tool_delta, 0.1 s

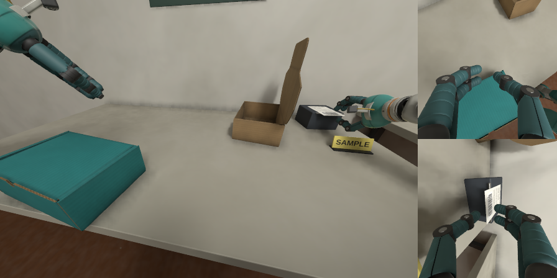R 470 172 471, 6 41 91, 2 -91 41, 24, tips 0 -21 145, 12 20 146, -12 20 146. L -237 55 294, 41 82 40, 69 1 -72, 20, tips 0 19 145, 12 -18 147, -12 -18 147. Base. Head 0 30. Camera 1061, 0 50 87, 100 0 0

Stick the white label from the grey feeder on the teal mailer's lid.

R500493516500500500502t500499500i500500500m500502500 L500500500500500500501t500500500i500500500m500500501 B500500500
